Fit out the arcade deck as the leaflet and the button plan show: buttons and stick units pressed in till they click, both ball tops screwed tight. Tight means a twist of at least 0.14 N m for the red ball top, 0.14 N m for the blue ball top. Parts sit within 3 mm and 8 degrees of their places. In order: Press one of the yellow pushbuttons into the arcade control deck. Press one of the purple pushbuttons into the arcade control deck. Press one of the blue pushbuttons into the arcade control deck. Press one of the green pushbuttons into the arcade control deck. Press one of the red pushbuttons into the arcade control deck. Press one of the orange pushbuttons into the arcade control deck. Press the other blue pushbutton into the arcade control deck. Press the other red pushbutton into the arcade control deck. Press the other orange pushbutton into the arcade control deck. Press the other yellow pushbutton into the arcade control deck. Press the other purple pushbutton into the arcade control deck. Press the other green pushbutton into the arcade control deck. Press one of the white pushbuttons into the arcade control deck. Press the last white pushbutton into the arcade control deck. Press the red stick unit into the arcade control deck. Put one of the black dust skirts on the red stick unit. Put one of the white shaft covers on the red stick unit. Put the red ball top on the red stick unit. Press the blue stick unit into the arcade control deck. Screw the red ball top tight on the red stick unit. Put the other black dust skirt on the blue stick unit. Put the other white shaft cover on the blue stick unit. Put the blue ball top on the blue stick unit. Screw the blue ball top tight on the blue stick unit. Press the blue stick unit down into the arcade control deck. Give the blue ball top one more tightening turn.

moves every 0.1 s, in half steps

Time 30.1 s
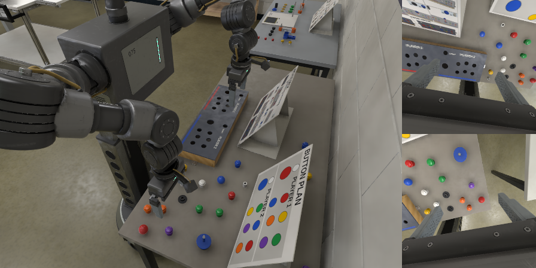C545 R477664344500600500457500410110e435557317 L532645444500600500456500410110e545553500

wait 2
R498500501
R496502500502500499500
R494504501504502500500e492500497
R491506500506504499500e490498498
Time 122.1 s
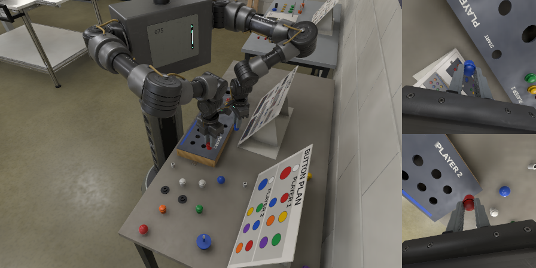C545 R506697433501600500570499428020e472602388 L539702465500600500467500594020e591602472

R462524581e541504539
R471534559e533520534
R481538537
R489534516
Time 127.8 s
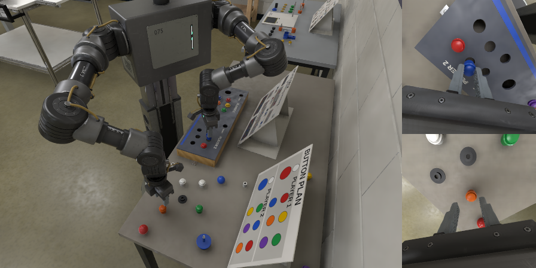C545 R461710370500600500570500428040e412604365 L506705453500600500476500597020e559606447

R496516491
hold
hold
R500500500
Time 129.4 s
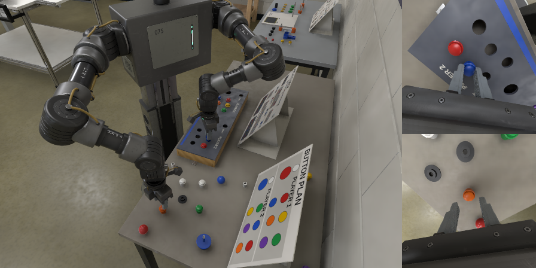C545 R460713368500600500570500428040e412605365 L506710453501600500476500597020e558611447

L500528500498502501500
L500520500
L499512498
hold
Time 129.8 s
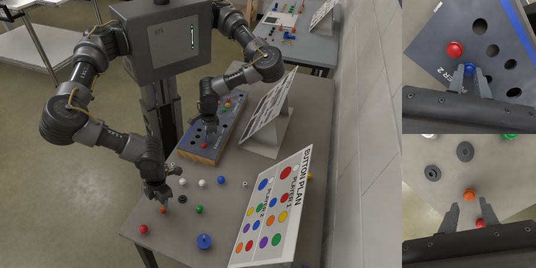C545 R460712369500600500570500428040e412605365 L506713453500600500477500597020e558614448

hold
hold
L499502498e495496498
L499498498
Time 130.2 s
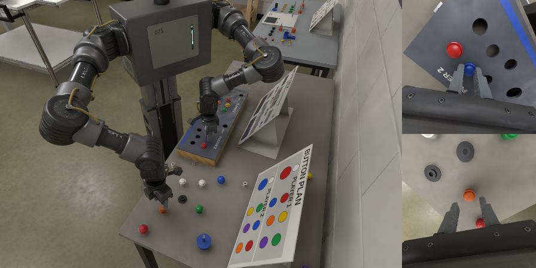C545 R460713369500600500570500428040e412606365 L506713453500600500477500597020e558613448

L499496498
hold
hold
R501522502 L497496499500500500514
R503542503 L497496499500500500512
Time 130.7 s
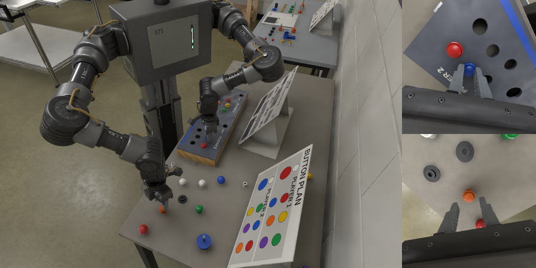C545 R460715369500600500570500428040e412606366 L506713453501600500477500597020e558613447

R502548504
R502536499
R498522501
R500510500500500500460 L501496502500498500508
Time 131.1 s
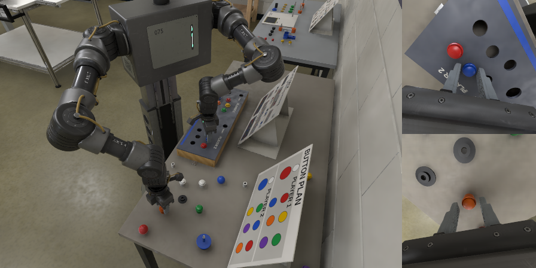C545 R461721369500600500570500428040e414612366 L505712453500600500477500597032e557612447

R501502502 L506482504500490500500
L514468507500482500500
L541460514500476500500
R500500500 L570460526500474500500
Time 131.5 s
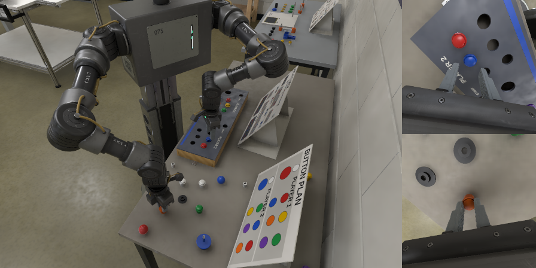C545 R461721369500600500570500428020e414612366 L510706455500600500465500594040e561608448

L597468536500472500500
L608478542500474500500e608470570
L607488540500474500500e603478579
L599492535500476500500e594484583
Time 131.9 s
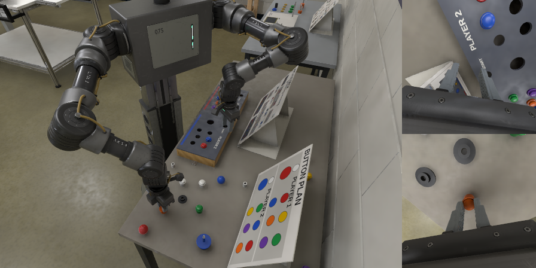C545 R461721369500600500570500428020e414612366 L530702462500600500449500586040e580603461

L574496528500478500500e573492570
L552498518500484500500e549490551
L526500510e523496527
L511500504e511498510
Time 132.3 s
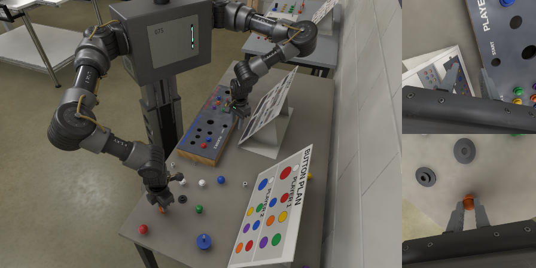C545 R461721369500600500570500428020e414612366 L539702465500600500442500581040e591601472

hold
hold
hold
R501480502500498500500
R504458509500496500500
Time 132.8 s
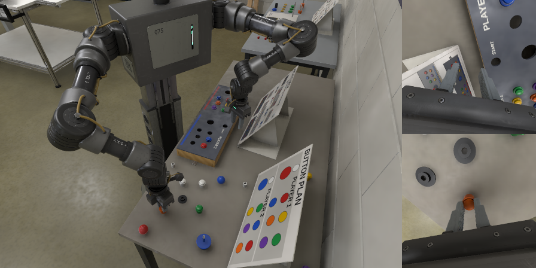C545 R461721369500600500570500429020e414611366 L539702465500600500442500581040e591601472

R512434532500494500500
R518424560500494500500
R528428586500492500500e530458500
R535440603e554462502
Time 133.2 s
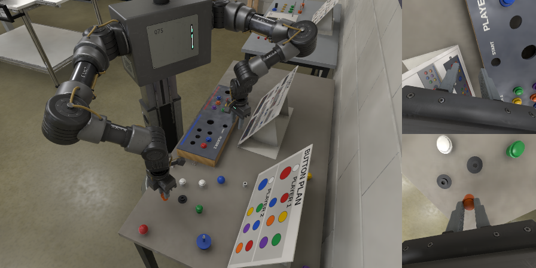C545 R464708378501600499573499431020e415604366 L539702465500600500442500581040e591601472

R539456612501494502500
R538466614501494502500
R539472616503492501500
R538478619502492499500
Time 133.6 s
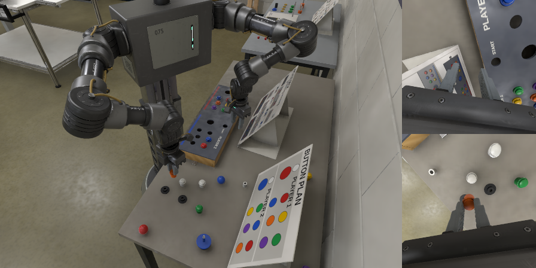C545 R471700399500600499576500435020e430600367 L539702465500600500442500581040e591601472

R539482621
R540484620500494500500
R540488620501494502500e627500555
R540492620501492502500e629500567
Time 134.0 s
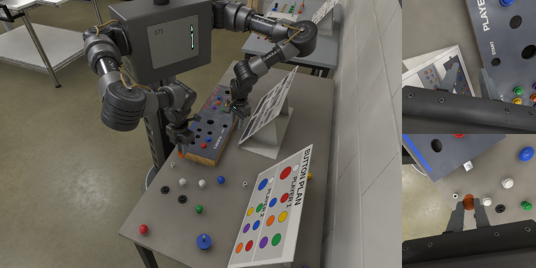C545 R479697422500600500578500438020e452601375 L539702465500600500442500581040e591601472

R539502616500492500500
R535510609500494500500
R529524590500494500500
R522532569502494499500
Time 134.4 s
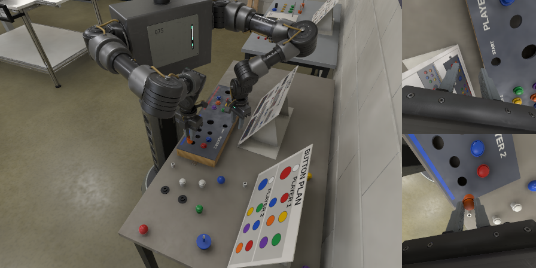C545 R486699443499600499581500441020e473604390 L539702465500600500442500581040e591601472

R514536542502494499500
R505532522
R501520506
hold
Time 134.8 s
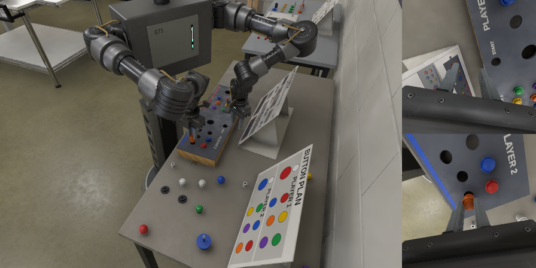C545 R488705449500600500582500443020e477611394 L539702465500600500442500581040e591601472

R500502500
hold
hold
R500506500
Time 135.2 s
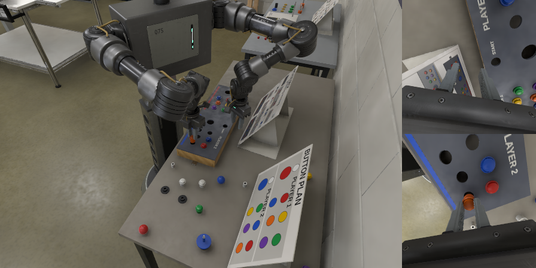C545 R488705449500600500582500443020e477611394 L539702465500600500442500581040e591601472

R500512500
R499518503
R500520500
R500522500
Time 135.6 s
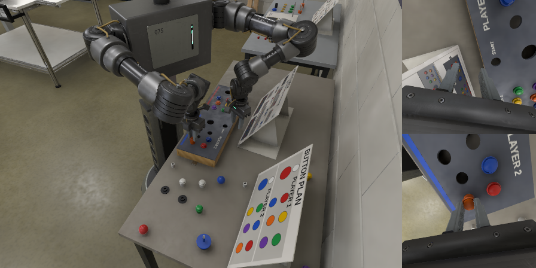C545 R488708449500600500582500443020e477614395 L539702465500600500442500581040e591601472

R500522500
R500522500
R500522500
R500518500
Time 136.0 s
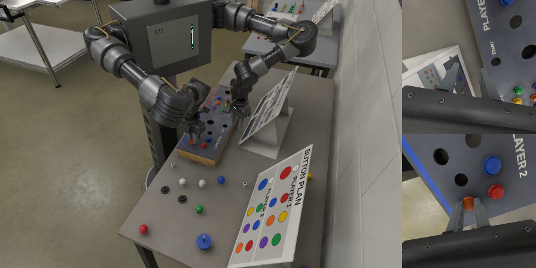C545 R488713449500600500582500443020e476617395 L539702465500600500442500581040e591601472

R500512500
R500508500
hold
hold
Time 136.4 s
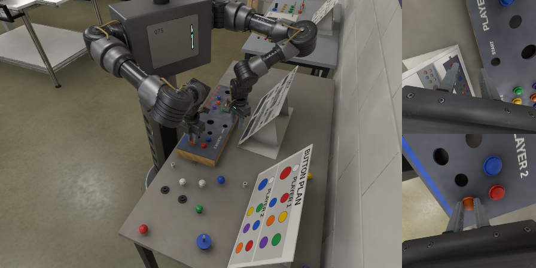C545 R488713449500600500582500443020e476618395 L539702465500600500442500581040e591601472

R500502500
R500496500
hold
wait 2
R500496500500500500514
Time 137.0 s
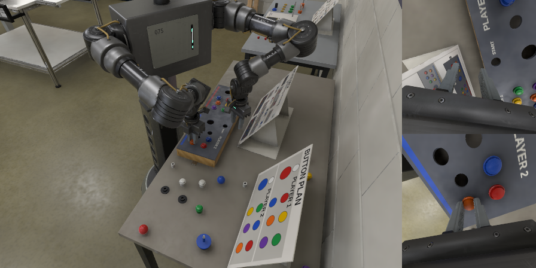C545 R488713449500600500582500443020e476618395 L539702465500600500442500581040e591601472

R500496500500500500512
hold
hold
R497490497500504500508
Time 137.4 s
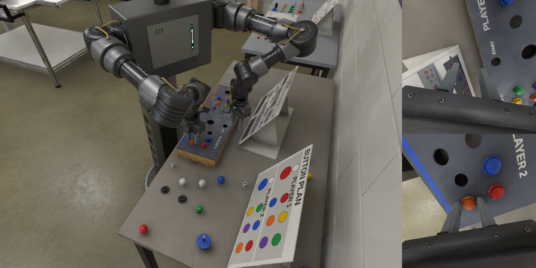C545 R488712449500600500582500443032e476617395 L539702465500600500442500581040e591601472

R493476494500516500500
R479464478500524500500e487466480
R458464455500530500500e462464458
R438470434500530500500e435466437
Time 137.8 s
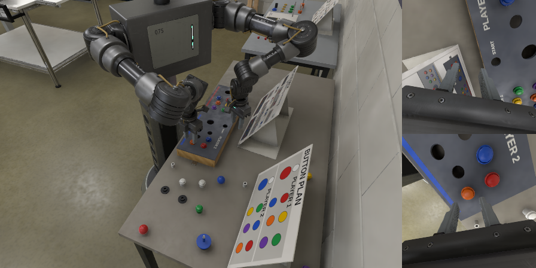C545 R484707445500600500574500433040e473612391 L539702465500600500442500581040e591601472

R423478420500530500500e410476426
R418484414500530500500e394478425
R417488412500530500500e379478425
R418492414500530500500
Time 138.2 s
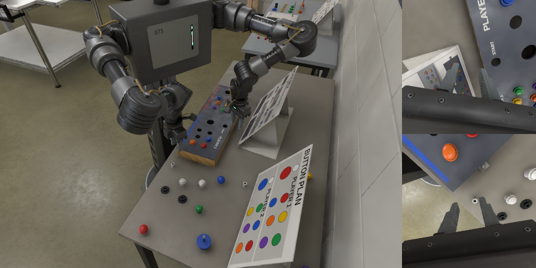C545 R469703429501600500559500420040e454608377 L539702465500600500442500581040e591601472

R419494416501528502500
R418496414501528502500
R417496412500530500500
R419498416500530500500
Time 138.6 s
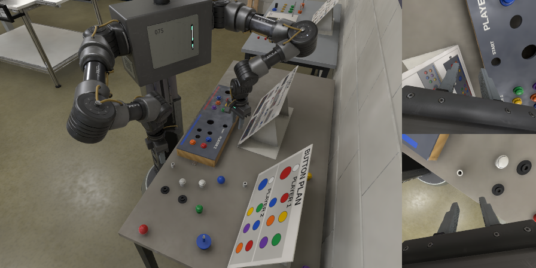C545 R454702413500600501543500410040e425605367 L539702465500600500442500581040e591601472

R424498422498530501500
R438500435498526501500
R455500452498522501500e416488503
R474500470500514500500e450490507
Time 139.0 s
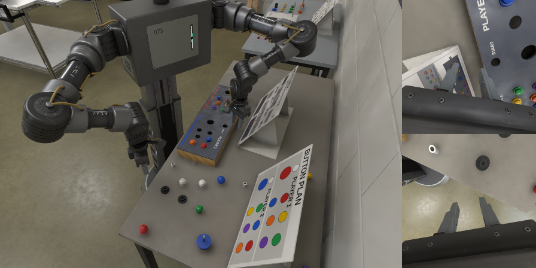C545 R441702400500600500526500404040e401603366 L539702465500600500442500581040e591601472

hold
hold
hold
hold
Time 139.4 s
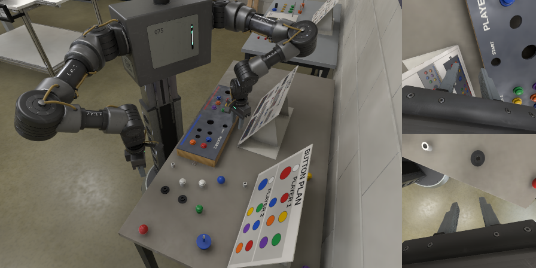C545 R440702398500600500524500403040e398602366 L539702465500600500442500581040e591601472

hold
B499500495
L500500500 B494500481
R498498501 B487500461
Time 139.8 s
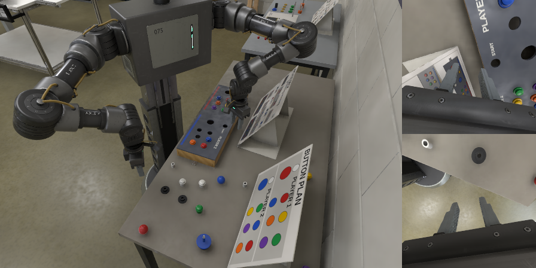C545 R437702400500600500521500402040e396602368 L538702464500600500444500583040e590601471

R495498502 L496498502 B482501444
R491498504 L492496501 B481501436
B482501440
B487501455
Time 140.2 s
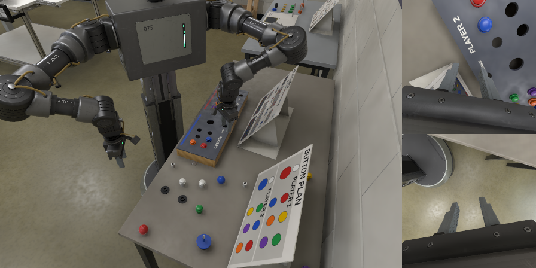C545 R415702411500600500507500400040e372602384 L524702459500600500457501590040e579601458

B495501474
L508504499 B506500480
B518500473
B526500464
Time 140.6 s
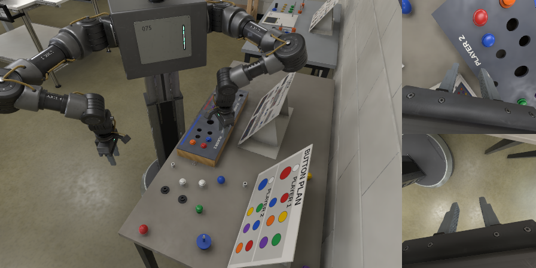C545 R408701411500600500497500400040e360602390 L521702449500600499466501594040e573601444

B526500468
B518501480
R502498504 L502498505
hold
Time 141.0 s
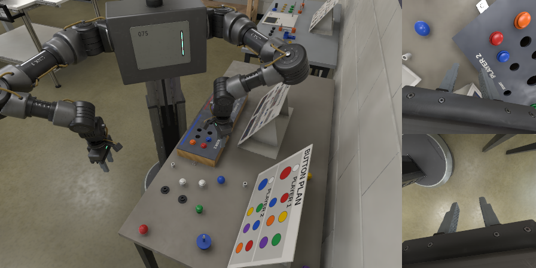C545 R404703405500600501493501400040e354602389 L519702438500600500470500595040e570601429

hold
hold
hold
hold
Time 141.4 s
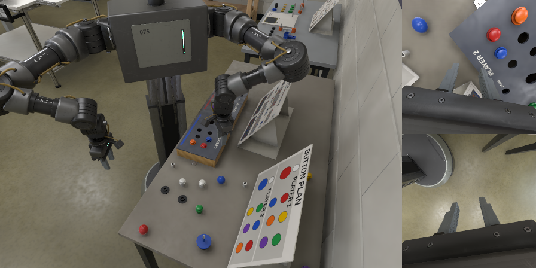C545 R404702407500600500492500400040e354602389 L519702439500600500470500595040e571601430

hold
hold
hold
hold
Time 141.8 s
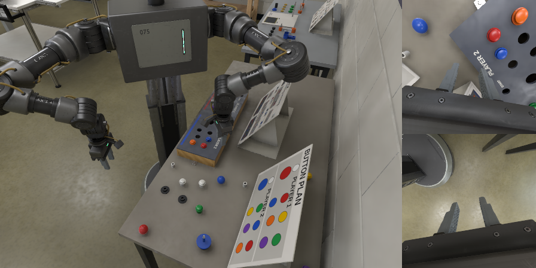C545 R404702407500600500492500400040e354602389 L519702440500600500470500595040e571601429

hold
L501480497 B500500500
L504458498
L515426495
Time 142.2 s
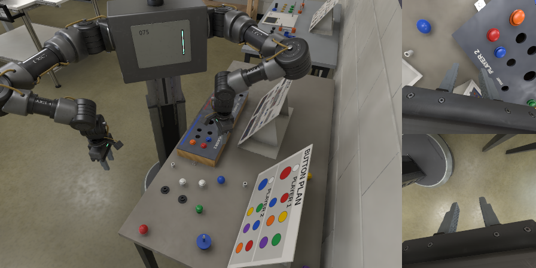C545 R404702407500600500492500400040e354602389 L520697439500600500470500595040e571598430

L528406494
L548398485
L565404478
L583422470e578426586
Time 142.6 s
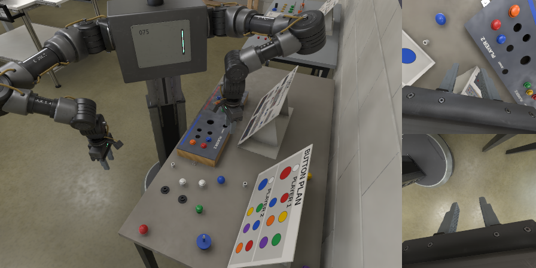C545 R404702407500600500492500400040e354602389 L529679436500600499470501596040e580581438

L596438466e576446593
L608456463e572468593
L613468463e562486586
L614480462e554498577
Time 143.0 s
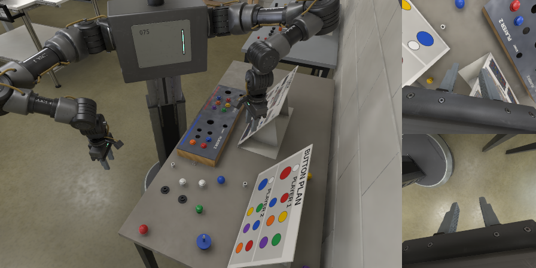C545 R404702407500600500492500400040e354602389 L549670429500600500470500596040e594574456

L614488460e545504566
L616496459e534508553
L616498459
L616500461
